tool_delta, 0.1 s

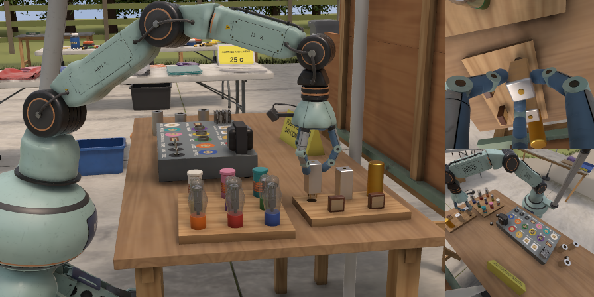R 193 360 1187, -1 100 0, 59 1 81, 33, tips 0 -25 146, 20 12 146, -21 12 145. Base. Camera 459, 0 26 97, 100 2 0

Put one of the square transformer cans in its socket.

R518523483500500500485t500511495i487492494m514492494 B500500500
